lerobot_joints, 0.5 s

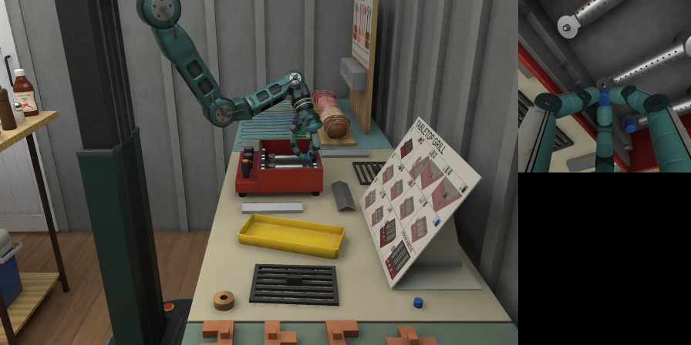R joints -28 21 89 -41 -100 -106, 488 138 86, 3 0 -100, -56 83 -2, 13, tips 0 -16 152, 12 7 152, -12 7 152. Torso joints 792. Base. Camera 476 -1280 627, -10 92 -39, 100 9 -3
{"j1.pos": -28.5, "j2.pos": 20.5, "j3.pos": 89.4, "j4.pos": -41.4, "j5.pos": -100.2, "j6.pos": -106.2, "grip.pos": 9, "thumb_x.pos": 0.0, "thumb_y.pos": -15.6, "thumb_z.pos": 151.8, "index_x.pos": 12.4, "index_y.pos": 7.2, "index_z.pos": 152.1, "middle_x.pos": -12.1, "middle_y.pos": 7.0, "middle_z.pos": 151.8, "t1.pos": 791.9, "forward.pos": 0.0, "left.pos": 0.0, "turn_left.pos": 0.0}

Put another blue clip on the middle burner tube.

{"j1.pos": -28.4, "j2.pos": 19.9, "j3.pos": 87.8, "j4.pos": -41.1, "j5.pos": -98.5, "j6.pos": -104.8, "grip.pos": 0, "thumb_x.pos": 0.0, "thumb_y.pos": -8.0, "thumb_z.pos": 148.2, "index_x.pos": 2.3, "index_y.pos": 1.7, "index_z.pos": 146.7, "middle_x.pos": -2.1, "middle_y.pos": 1.5, "middle_z.pos": 146.6, "t1.pos": 791.9, "forward.pos": -0.1, "left.pos": 0.0, "turn_left.pos": 0.0}
